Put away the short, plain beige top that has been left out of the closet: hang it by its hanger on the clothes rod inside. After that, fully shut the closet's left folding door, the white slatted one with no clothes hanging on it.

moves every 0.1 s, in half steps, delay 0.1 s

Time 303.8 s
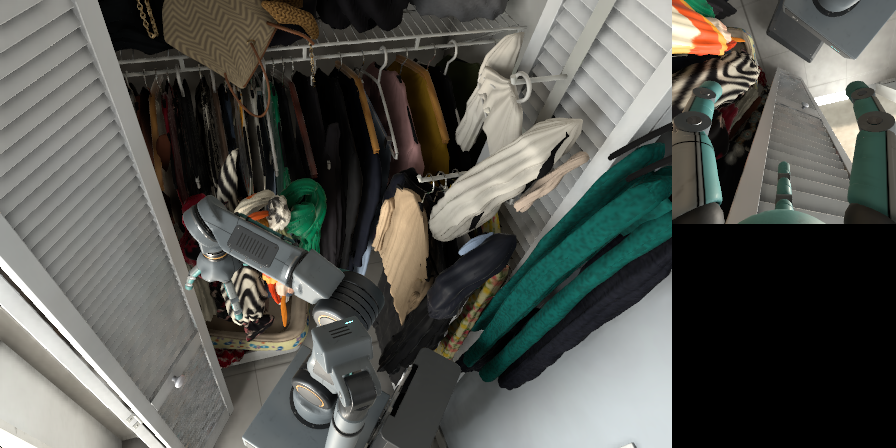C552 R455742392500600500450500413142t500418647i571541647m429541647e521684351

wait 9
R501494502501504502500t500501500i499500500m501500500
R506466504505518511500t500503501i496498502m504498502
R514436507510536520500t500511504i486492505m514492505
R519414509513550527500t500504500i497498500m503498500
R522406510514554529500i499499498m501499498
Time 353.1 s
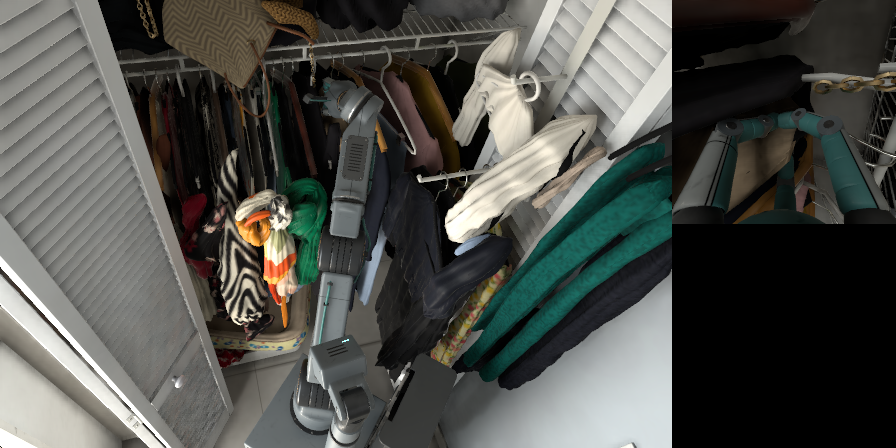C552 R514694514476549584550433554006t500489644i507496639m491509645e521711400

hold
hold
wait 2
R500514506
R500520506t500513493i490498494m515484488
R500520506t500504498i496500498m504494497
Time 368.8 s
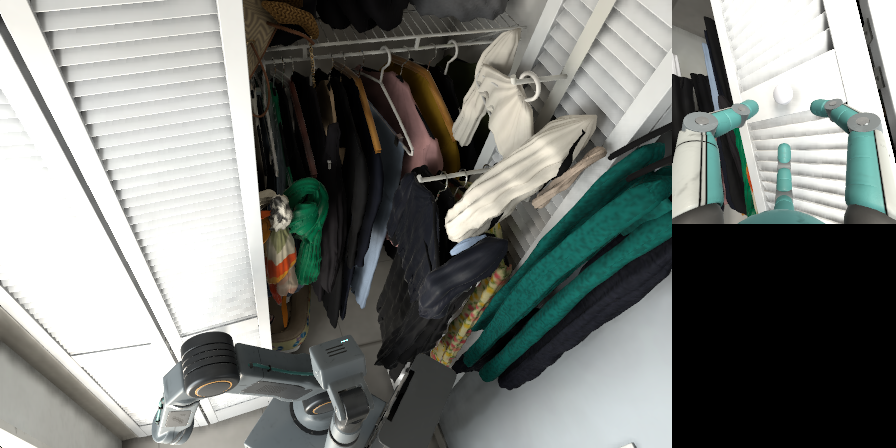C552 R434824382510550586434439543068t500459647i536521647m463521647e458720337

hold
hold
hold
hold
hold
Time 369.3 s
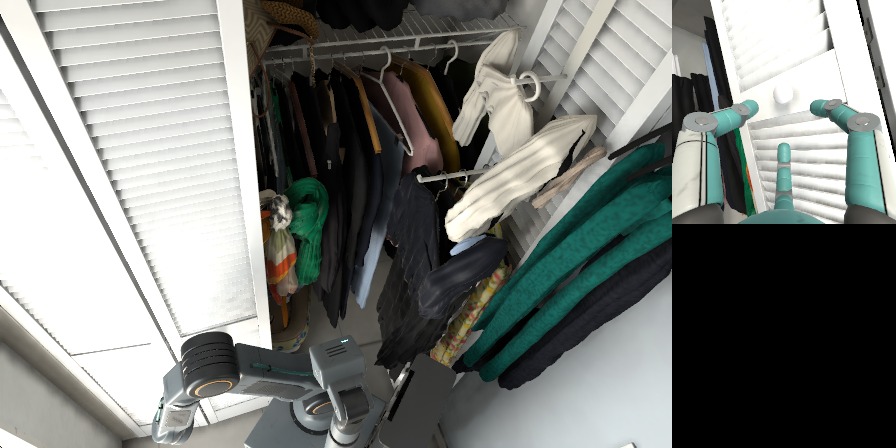C552 R434824382510550586434439543067t500459647i536521647m464521647e458720337

done
